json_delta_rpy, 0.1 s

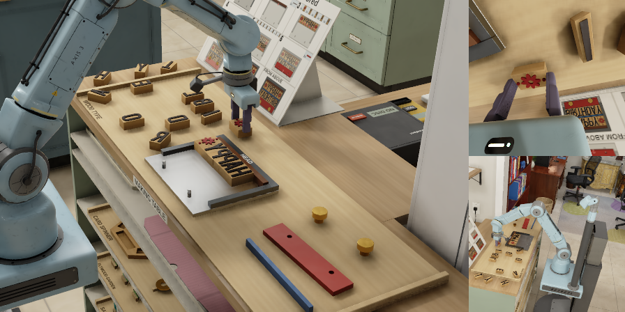R 581 48 38, 0 0 -100, 9 100 0, 50. Camera -199 -1320 860, 43 75 -51, 88 -48 3

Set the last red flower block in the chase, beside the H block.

{"arm": {"position": {"x": -4.5, "y": -12.0, "z": 14.0}, "rotation": {"roll": 0.0, "pitch": 0.0, "yaw": -4.0}, "grip": 0.56}}
